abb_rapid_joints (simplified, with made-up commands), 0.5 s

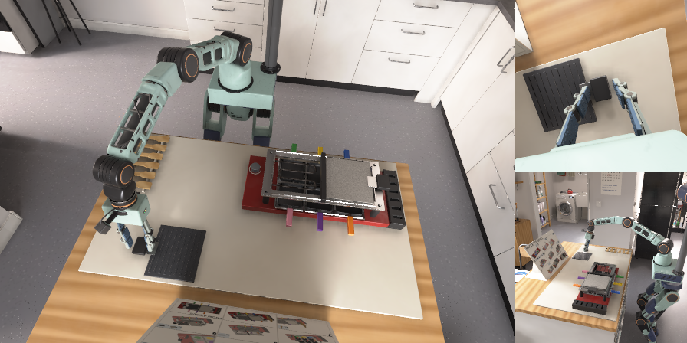R joints 19 62 13 43 -9 63 -11, 755 -162 44, 24 1 -97, 0 -100 -1, 53. Torso joints 354. Base. Camera 1040 194 892, -57 -4 -82, -13 99 4
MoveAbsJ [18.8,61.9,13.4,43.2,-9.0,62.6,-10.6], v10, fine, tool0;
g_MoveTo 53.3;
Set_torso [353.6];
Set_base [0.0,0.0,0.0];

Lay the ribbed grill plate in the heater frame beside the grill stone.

MoveAbsJ [18.9,62.2,13.4,42.9,-8.9,62.6,-10.7], v10, fine, tool0;
g_MoveTo 26.6;
